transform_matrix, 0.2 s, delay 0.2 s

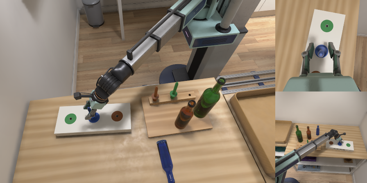R 764 555 116, 59 9 -80, 15 -99 0, 46. Camera 571 931 854, -7 -52 -85, -99 15 -1
matrix: 0.791 0.154 0.592 0.764 0.124 -0.988 0.090 0.555 0.599 0.002 -0.801 0.116; gripper: 0.046

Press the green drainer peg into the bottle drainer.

matrix: 0.791 0.154 0.592 0.718 0.125 -0.988 0.090 0.548 0.599 0.002 -0.801 0.160
